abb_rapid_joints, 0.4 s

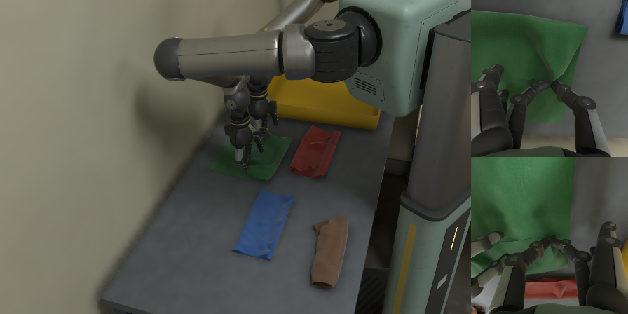R joints 86 -9 -126 69 -56 10 -126, 501 58 30, -4 -2 -100, 46 -89 0, 0, tips 0 -9 146, 23 87 141, 0 8 147, -23 79 145. L joints 86 38 -123 107 -56 -11 93, 425 200 29, -4 -3 -100, -45 89 -1, 0, tips 0 11 146, 23 -78 144, 0 -6 148, -23 -79 145. Torso joints 822. Base. Camera -532 969 998, 63 -48 -61, -65 -76 -7
T_ROB_R: MoveAbsJ [86.3,-9.1,-126.4,68.8,-56.3,10.5,-125.6], vmax, fine, tool0;
T_ROB_R: g_MoveTo 0.0;
T_ROB_R: Set_thumb [0.0,-8.6,145.6];
T_ROB_R: Set_index [23.0,87.1,141.2];
T_ROB_R: Set_middle [0.0,8.0,146.8];
T_ROB_R: Set_ring [-23.0,78.7,144.5];
T_ROB_L: MoveAbsJ [85.5,38.3,-122.7,107.4,-55.9,-10.8,92.9], vmax, fine, tool0;
T_ROB_L: g_MoveTo 0.0;
T_ROB_L: Set_thumb [0.0,11.0,145.7];
T_ROB_L: Set_index [23.0,-78.5,144.3];
T_ROB_L: Set_middle [0.0,-5.7,147.6];
T_ROB_L: Set_ring [-23.0,-78.9,144.8];
Set_torso [821.6];
Set_base [0.0,0.0,0.0];

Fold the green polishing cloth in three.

T_ROB_R: MoveAbsJ [86.4,-8.2,-126.5,70.1,-55.6,9.0,-125.3], vmax, fine, tool0;
T_ROB_R: g_MoveTo 35.2;
T_ROB_R: Set_thumb [0.0,-26.7,144.5];
T_ROB_R: Set_index [23.0,98.0,133.3];
T_ROB_R: Set_middle [0.0,24.7,146.3];
T_ROB_R: Set_ring [-23.0,101.2,130.0];
T_ROB_L: MoveAbsJ [85.3,39.4,-123.1,108.6,-55.2,-12.6,92.5], vmax, fine, tool0;
T_ROB_L: g_MoveTo 34.5;
T_ROB_L: Set_thumb [0.0,26.1,144.4];
T_ROB_L: Set_index [23.0,-102.0,130.3];
T_ROB_L: Set_middle [0.0,-24.6,146.1];
T_ROB_L: Set_ring [-23.0,-101.0,130.4];
